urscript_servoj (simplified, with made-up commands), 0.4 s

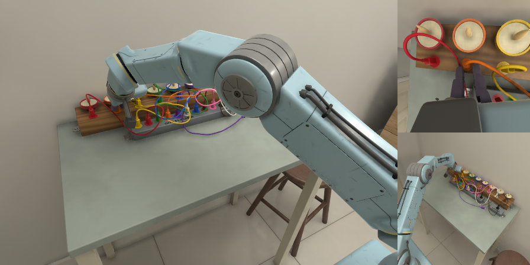R joints -33 54 -12 57 -9 39 3, 761 342 866, 58 15 -80, 27 -96 1, 15. Torso joints 374. Base. Camera 91 419 1244, 71 -38 -60, -45 -89 2
servoj([-0.5777, 0.9409, -0.2063, 0.9941, -0.1516, 0.6785, 0.0459])
rq_move(202)
set_torso([0.374])
set_base([0.000, 0.000, 0.0000])

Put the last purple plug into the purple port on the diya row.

servoj([-0.5616, 0.9176, -0.1926, 0.8661, -0.2223, 1.0364, -0.0998])
set_base([0.000, 0.000, 0.0003])
